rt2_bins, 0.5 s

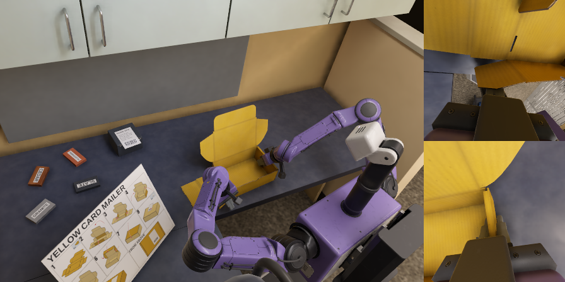R 500 -80 25, 52 -4 -85, -8 -100 0, 13. L 383 196 35, -15 -37 -92, -1 -93 37, 0. Base. Camera -154 815 1188, 53 -47 -71, -57 -81 11

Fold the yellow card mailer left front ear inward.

0 128 128 128 128 128 128 245 182 120 127 127 103 128 254 128 128 128
